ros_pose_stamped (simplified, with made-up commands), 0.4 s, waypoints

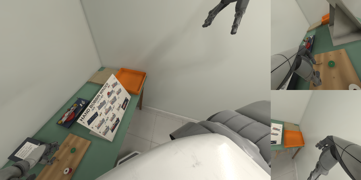R 383 -583 615, 0 0 -100, 100 0 0, 104, tips 9 -10 133, 25 112 135, 7 113 135, -11 113 131. L 389 356 81, -3 -10 -99, -95 32 -1, 15, tips 16 -28 122, 18 -73 123, 7 -47 80, -10 -43 71. Base. Camera 122 -36 736, 59 -29 -76, -45 -90 0
right_pose: {position: {x: 0.3832, y: -0.5831, z: 0.6155}, orientation: {x: -0.707, y: -0.707, z: 0.000, w: 0.001}}
right_gripper: {position: 0.1037}
right_thumb: {thumb_x: 0.0088, thumb_y: -0.0100, thumb_z: 0.1331}
right_index: {index_x: 0.0249, index_y: 0.1122, index_z: 0.1349}
right_middle: {middle_x: 0.0065, middle_y: 0.1127, middle_z: 0.1353}
right_ring: {ring_x: -0.0114, ring_y: 0.1131, ring_z: 0.1313}
left_pose: {position: {x: 0.3886, y: 0.3561, z: 0.0814}, orientation: {x: 0.581, y: -0.812, z: 0.031, w: 0.039}}
left_gripper: {position: 0.0152}
left_thumb: {thumb_x: 0.0161, thumb_y: -0.0285, thumb_z: 0.1221}
left_index: {index_x: 0.0175, index_y: -0.0731, index_z: 0.1233}
left_middle: {middle_x: 0.0070, middle_y: -0.0467, middle_z: 0.0801}
left_ring: {ring_x: -0.0105, ring_y: -0.0433, ring_z: 0.0710}
base: {forward: 0.0000, left: 0.0000, turn_left: 0.000}

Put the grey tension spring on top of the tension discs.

right_pose: {position: {x: 0.3833, y: -0.5831, z: 0.6155}, orientation: {x: -0.707, y: -0.707, z: 0.000, w: 0.001}}
left_pose: {position: {x: 0.2983, y: 0.3979, z: 0.0716}, orientation: {x: 0.520, y: -0.852, z: 0.028, w: 0.046}}
left_gripper: {position: 0.0151}
left_thumb: {thumb_x: 0.0162, thumb_y: -0.0284, thumb_z: 0.1221}
left_index: {index_x: 0.0174, index_y: -0.0729, index_z: 0.1232}
left_middle: {middle_x: 0.0070, middle_y: -0.0468, middle_z: 0.0803}
left_ring: {ring_x: -0.0105, ring_y: -0.0435, ring_z: 0.0705}
base: {forward: 0.0000, left: -0.0001, turn_left: 0.000}
